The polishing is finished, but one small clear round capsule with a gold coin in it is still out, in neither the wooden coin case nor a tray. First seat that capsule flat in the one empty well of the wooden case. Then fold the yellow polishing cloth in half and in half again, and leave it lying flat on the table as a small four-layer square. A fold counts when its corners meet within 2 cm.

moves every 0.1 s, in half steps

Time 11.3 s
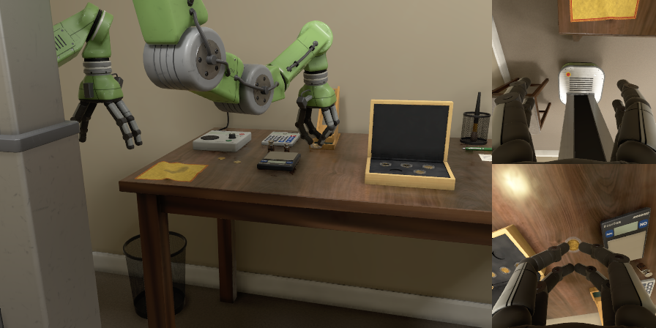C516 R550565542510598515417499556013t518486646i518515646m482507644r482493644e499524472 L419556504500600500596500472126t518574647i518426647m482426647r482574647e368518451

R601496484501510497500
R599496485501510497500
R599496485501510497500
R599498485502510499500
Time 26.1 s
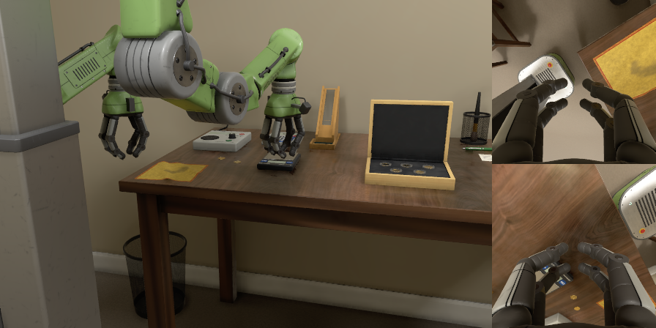C516 R520570529499600504424502435016t518483646i518515646m482516646r482485646e487527461 L425567521498600497573504569019t518520646i518485646m482485646r482515646e381529466

R405506503494448501500 L506510517500466500500t500498500
R405508503494448501500i500502500 L505510516500466500500i500496501m500496501r500504501
R405508503494450501500 L503512517500468500500
R401508503494450501500 L504512518501468502500
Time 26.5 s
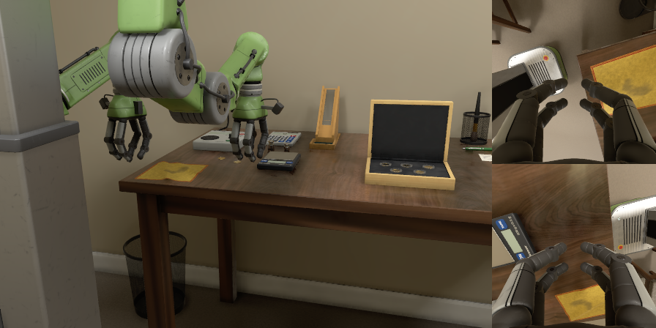C516 R499572530498600498455498411020t518482647i518518647m482518646r482482647e479526459 L427570525498600496553505585020t518518647i518482647m482482647r482518647e383532469

R401508503494456501500 L507512519501468502500
R405508503496466500500 L507512519500468500500
R408512501498476501500 L508514521500470500500
R411514501498486501500e476488496 L510520527500472500500
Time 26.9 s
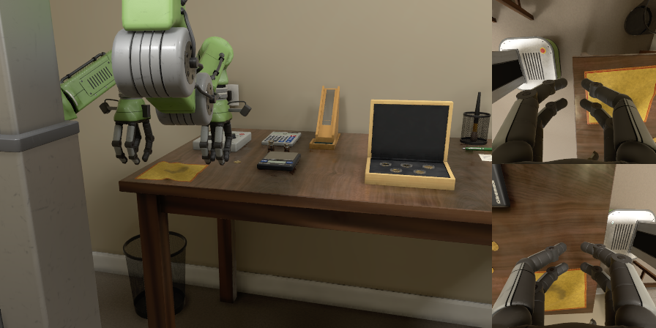C516 R479575531499600495477495403020t518482647i518518647m482518646r482482647e473527458 L429573530499600495531505595020t518518647i518482647m482482647r482518647e386534473

R414514502498492501500 L511522529500478500500
R416514501 L510520527500486500500
R426514502 L508516521501490502500
R446510501 L506514517
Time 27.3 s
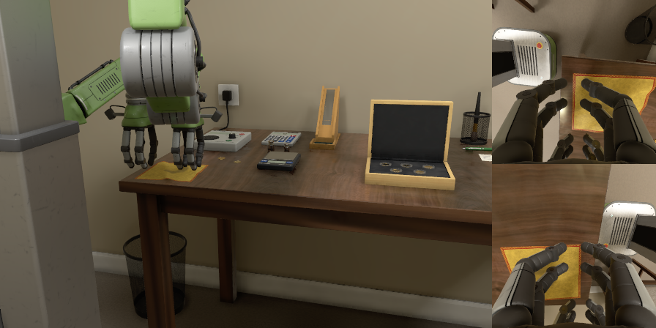C516 R462578531500600494479494402020t518482647i518518647m482518646r482482647e467526459 L431578536498600494521506598020t518518647i518482647m482482647r482518647e389537479

R467504500 L506510513502500499500
R485500498 L503504505
hold
hold
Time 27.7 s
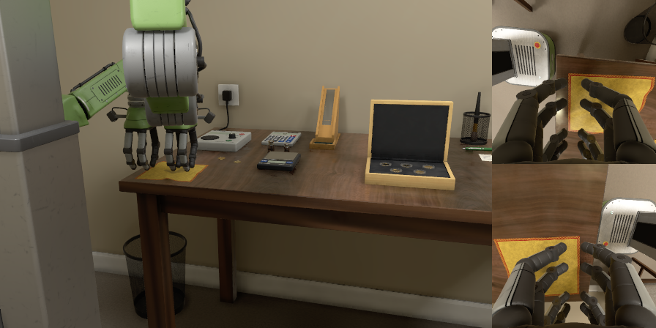C516 R458578531499600495479495402020t518482647i518518647m482518646r482482647e466527459 L431579537499600495521505598020t518518647i518482647m482482647r482518647e390538480

hold
hold
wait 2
R502500499
L500498496
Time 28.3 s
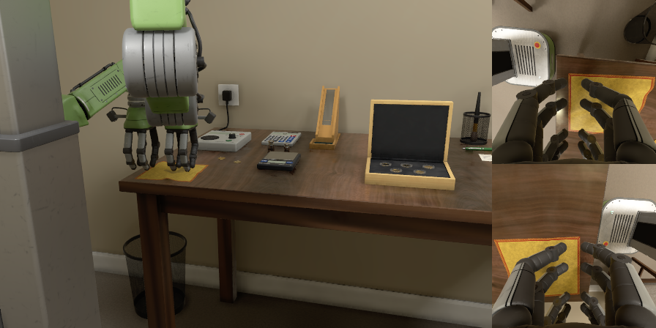C516 R459578531499600495479494402020t518482647i518518647m482518646r482482647e466527459 L431579537499600495521505598020t518518647i518482647m482482647r482518647e390539480

R501500497
L499498498
hold
R499500498
R502508499 L502506499
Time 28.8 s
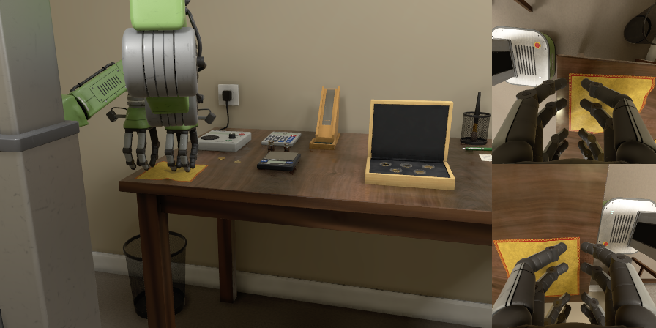C516 R459579531499600495479494402020t518482647i518518647m482518646r482482647e466527459 L431579537499600495521505598020t518518647i518482647m482482647r482518647e390539480

R503516498500502500500 L506516501
R503522498 L506522501
R504522500 L503520501500502500500
R502518499 L502518499e500502500
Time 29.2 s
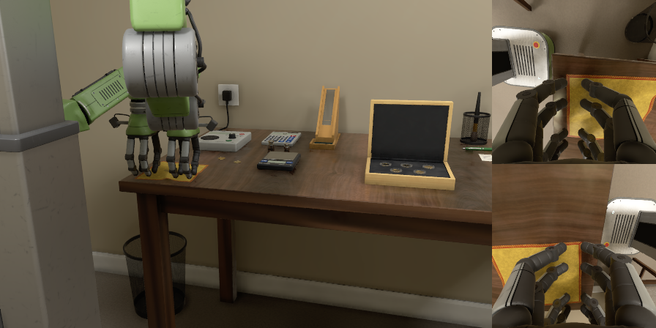C516 R460584531499600494478494403020t518482647i518518647m482518646r482482647e467529458 L432584537498600495522506597020t518518647i518482647m482482647r482518647e390540480

R501514497 L501514497e498500497
R496508486503502501500 L494508487503502498500
R491502475504504500500 L490502473506504499500
R489502467504504500500 L488500465506506499500
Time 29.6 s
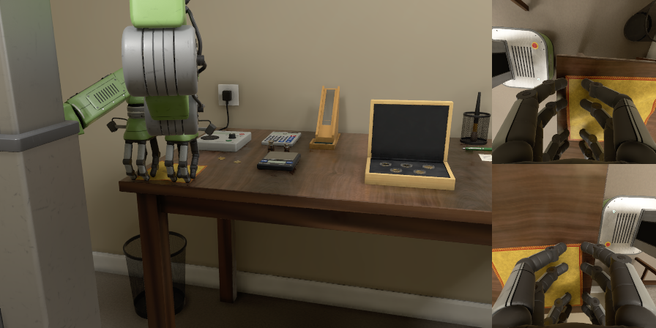C516 R459585529499600496477496403020t518482647i518518647m482518646r482483647e467531455 L432585535499600497524503597020t518518647i518482647m482482647r482518647e388542476

R489502464503506498500 L488500465506506499500
R490500466503506498500r500499500 L490504469512506497500
R490502469506504499500 L491506470518504496500
R490504469516504495500 L490506473528502492500
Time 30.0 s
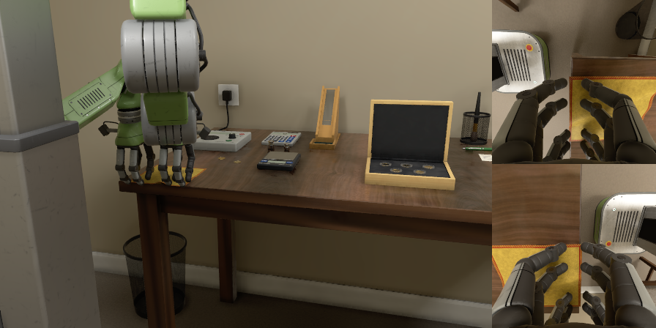C516 R457585522501600502473502404020t518482647i518518647m482518646r482482647e467533446 L429586528502600509528491596020t518518647i518482647m482482647r482518647e382545467

R491508470530502491500 L492510476536502489500
R492512472542502488500 L493510481542502488500
R494514475550500485500 L494512483544500487500
R496516479553500483500 L496512486545500486500r500498500
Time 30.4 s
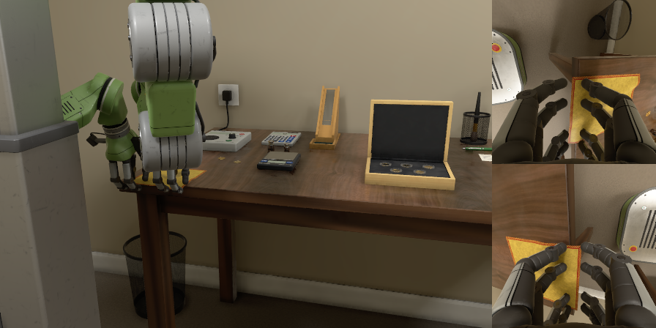C516 R455587517510593534474535410020t518482647i518518647m482518646r482480647e470538426 L428587525511591539526459587020t518518647i518482647m482482647r482519647e368548451

R498516485556500484500r500502500 L497512488548500486500
R496514490554500485500r500503499 L497512492547500485500
R497512495550500485500r500504499 L498510497543500485500
R498508497534500490500 L501506497528500492500
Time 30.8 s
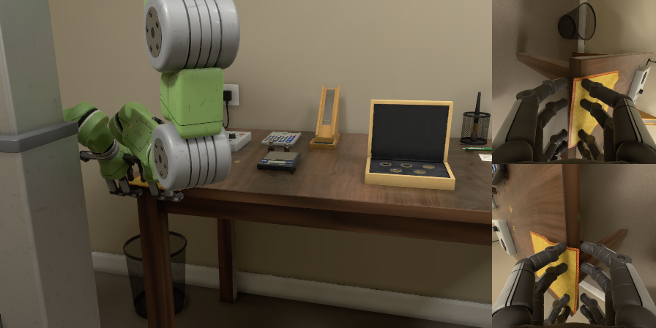C516 R455589516519575563479566428020t518482647i518518647m482518646r482481646e480540410 L428589524518574564521433571020t518518647i518482647m482482647r482518647e352546443

Rr500501500 L502504499512502497500
hold
hold
Lr500501500
hold
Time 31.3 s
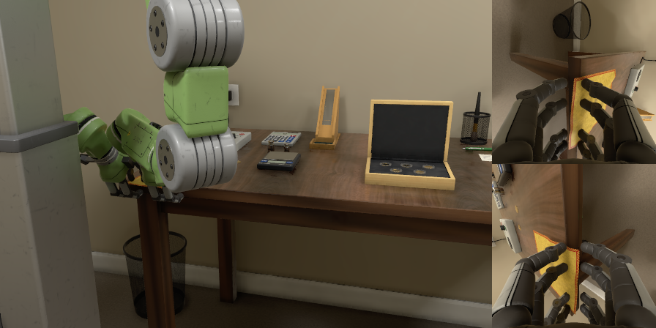C516 R455589516520571568480571432021t518482647i518518647m482518646r482482646e482540408 L428589524520571568520429568020t518518647i518482647m482482647r482518647e349545443

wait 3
R499500503
Rr500500501 L501500502
hold
R500502500 Lr500499500
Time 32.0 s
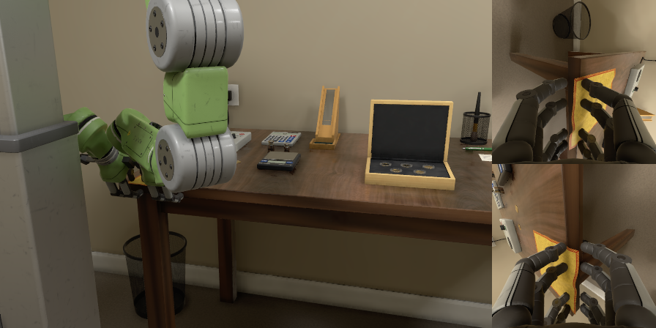C516 R455589517520571568480571432021t518482647i518518647m482518646r482481647e482540409 L428589525520571568520429568020t518518647i518482647m482482647r482519647e350545443

hold
hold
R501496497r500501499 L498498501t500498500i500502500m500502500r500497500
R500490496t500504500i500497500m500498500r500505499 L499496503t500495500i500505500m500505500r500494500
Rt500506500i500495500m500496500r500507499 L502494503t500495500
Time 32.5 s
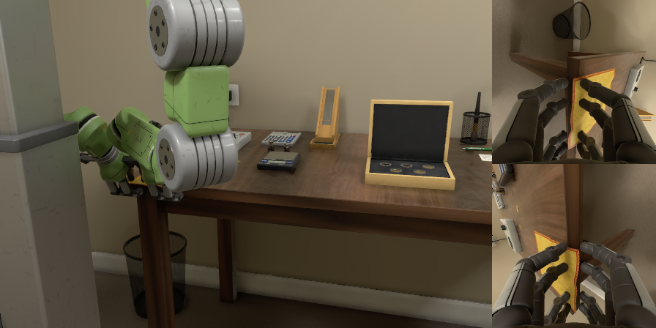C516 R455588516520571568480571432017t518483647i518517647m482517646r482484647e483540408 L428589525520571568520429568015t518515647i518484647m482484647r482515647e350545443

Ri500495500m500495500r500505500 L502494503t500495500i500505500m500505500r500494500
Rt500506500i500495500m500495500r500505500 Lt500495500i500505500m500505500r500494500
Rt500506500i500495500m500495500r500505500 L501496502t500495500i500505500m500505500r500494500
Rt500506500i500495500m500495500r500505500 L500496504t500494500i500505500m500505500r500493499
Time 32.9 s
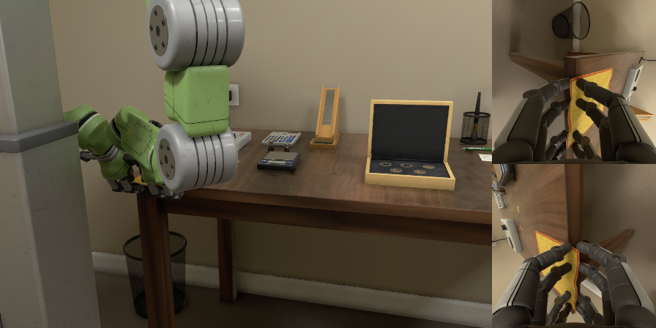C516 R455588516520571568480571432005t518490647i518511647m482511646r482489647e483540408 L429588526520571568520429568003t518509647i518490647m482490647r482510648e350545443

Rt500506500i500495500m500495500r500505500 L500498504t500494500i500506500m500506500r500493499
Rt500506500i500495500m500495500r500506500 Lt500494500i500506500m500506500r500493499
Rt500507499i500495500m500495500r500506499 L500500500t500494499i500501499m500506499r500493499
Rt500502499i500494499m500495500r500508499 Lt500498499i500501499m500501499r500492499
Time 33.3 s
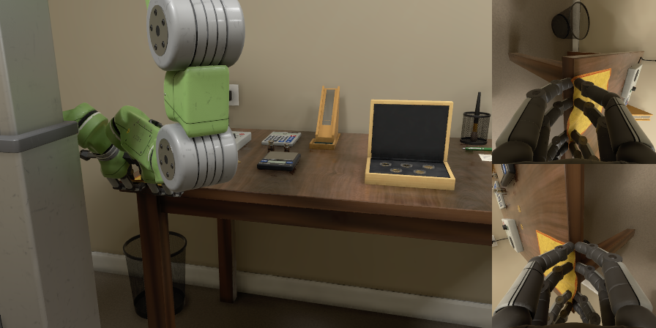C516 R455588516520571568480571432000t518494648i518509648m482507647r482491648e483540408 L429587526520570568520429567000t518507648i518491648m482492648r482507648e351546443

Ri500492499m500495500r500503499 Lt500492497i500510496m500510496r500490496
Ri500497498m500494499 Lt500491496i500514495m500513494r500488494
Rt500509496i500492496m500493496r500510495 Li500513495
Rt500514494i500487493m500488493r500517492
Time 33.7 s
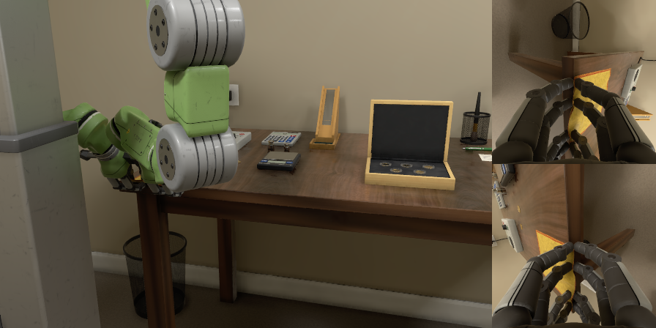C516 R455588516520571568480571432000t518494648i518507647m482505647r482490648e483540408 L429587526520570568520429567000t518506648i518492648m482492648r482507648e351546443

Rt500516492i500481490m500483490r500523489
Rt500514494i500482492m500485492r500520491
Rt500508497i500491497m500491496r500513495
hold
hold
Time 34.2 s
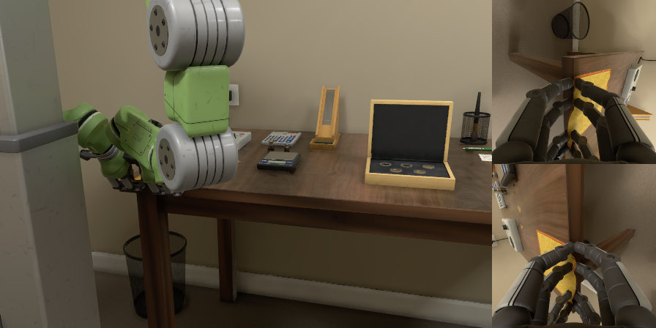C516 R455588516520570568480571432000t518495648i518506647m482505647r482491648e483540408 L429587526520570568520429567000t518506648i518492648m482492648r482507648e351546443

R500502500498494497500i500490495 L497502495498496497500
R501500502496492493500 L496500490496492493500
R503490505486494497500t500509496 L499490498486492497500i500513495
R505480511476498503500i500489495m500489495r500514494 L502478511479496504500
